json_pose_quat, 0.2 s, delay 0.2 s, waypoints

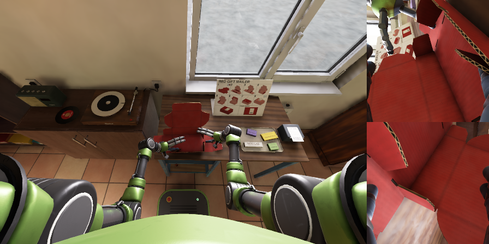R 521 -143 80, 33 79 -52, 20 48 85, 126, tips 0 -74 146, 12 74 147, -12 74 147. L 453 27 91, 31 -91 -29, -9 27 -96, 126, tips 0 74 145, 12 -74 147, -12 -74 147. Base. Head 0 58. Camera 96 2 946, 53 0 -85, 0 -100 0
{"right": {"position": [0.521, -0.143, 0.080], "rotation": [0.098, 0.171, 0.856, 0.478], "gripper": 0.126, "thumb": [0.000, -0.074, 0.146], "index": [0.012, 0.074, 0.147], "middle": [-0.012, 0.074, 0.147]}, "left": {"position": [0.453, 0.027, 0.091], "rotation": [0.096, -0.131, 0.792, -0.588], "gripper": 0.126, "thumb": [0.000, 0.074, 0.145], "index": [0.012, -0.074, 0.147], "middle": [-0.012, -0.074, 0.147]}, "base": [0.000, 0.000, 0.000], "head": [0.000, 1.011]}

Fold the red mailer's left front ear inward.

{"right": {"position": [0.518, -0.142, 0.066], "rotation": [0.099, 0.167, 0.849, 0.491], "thumb": [0.000, -0.103, 0.127], "middle": [-0.012, 0.073, 0.147]}, "left": {"position": [0.457, 0.026, 0.089], "rotation": [0.095, -0.134, 0.793, -0.587], "thumb": [0.000, 0.075, 0.146]}, "base": [0.000, -0.001, 0.000]}
